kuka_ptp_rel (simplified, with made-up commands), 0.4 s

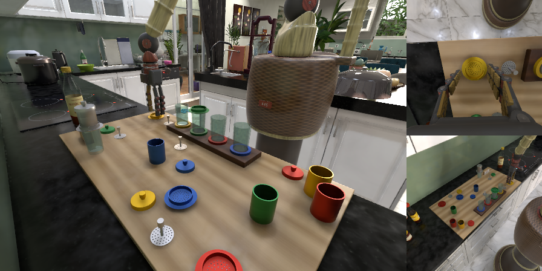R joints 38 41 33 77 1 30 -40, 525 -377 55, 0 0 -100, -3 100 0, 70. Torso joints 415. Camera 952 423 341, -61 -66 -43, -74 67 1

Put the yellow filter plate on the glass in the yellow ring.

PTP_REL {A1 -0.05, A2 1.20, A3 0.10, A4 -0.76, A5 0.03, A6 -0.30, A7 0.02}
GRIP(30.2)
